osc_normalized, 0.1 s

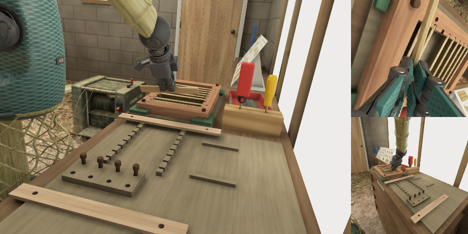R 633 -135 127, 14 63 -76, 4 77 64, 5. Base. Camera 693 -976 344, -3 93 -36, 100 6 7

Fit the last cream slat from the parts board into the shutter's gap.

[-0.031, 0.135, -0.026, 0.049, 0.037, -0.040, 1.00, 0.000, 0.000, 0.000]
